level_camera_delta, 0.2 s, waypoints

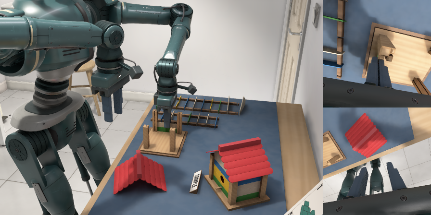R -130 433 856, 0 100 0, -39 0 -92, 40. L 15 621 1138, 0 100 0, -24 0 -97, 1. Base. Camera 1513, 0 44 90, 100 1 0

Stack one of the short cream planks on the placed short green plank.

R500500500 L500500500500500500515 B500500500
